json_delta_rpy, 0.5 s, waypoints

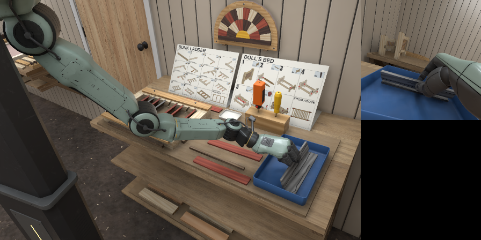R 429 -657 890, 21 -57 -79, -34 -80 49, 0, tips 20 45 148, 22 67 150, 8 54 76, -13 52 67. Camera -413 -659 1642, 73 40 -56, 41 -91 -12

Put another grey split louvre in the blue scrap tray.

{"arm": {"position": {"x": 3.4, "y": 11.1, "z": -26.1}, "rotation": {"roll": -0.2, "pitch": -0.2, "yaw": 0.1}, "thumb": {"thumb_x": 1.3, "thumb_y": 6.0, "thumb_z": -1.7}, "index": {"index_x": 0.4, "index_y": -5.2, "index_z": -1.9}, "middle": {"middle_x": -0.1, "middle_y": -0.3, "middle_z": 0.7}, "ring": {"ring_x": 0.0, "ring_y": 0.1, "ring_z": 0.0}}}
